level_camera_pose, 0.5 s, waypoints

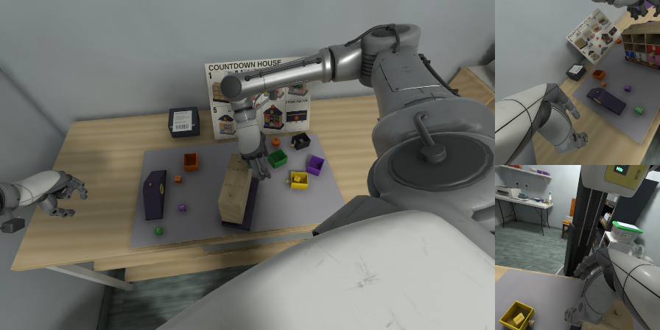R 58 572 401, 38 92 -5, -11 0 -99, 65, tips 12 10 134, 26 92 136, 7 92 135, -11 43 71. L -442 546 256, 0 100 0, -25 0 -97, 17, tips 15 -27 134, 16 -74 135, 7 -47 80, -11 -44 71. Base. Head -33 55. Camera 757, 0 82 57, 100 0 0
R514643350538592495489500401065t500500500i500500500m500500500r500500500 L389636314500600500475500403017t500500500i500500500m500500500r500500500 B500500500 E500500

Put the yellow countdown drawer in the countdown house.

R543671359536593497491500400065t500501500m500499500 L390636314500600500475500403016i500501500m500501500
